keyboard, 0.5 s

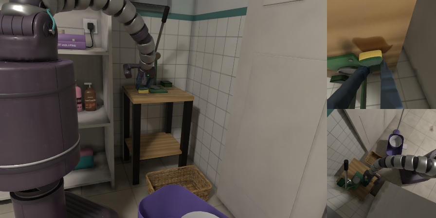R -147 307 1360, -24 74 63, -94 0 -35, 42. Camera 938, 2 31 95, 100 -6 0

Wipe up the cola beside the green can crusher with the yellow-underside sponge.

> d22 f1 s64 x2
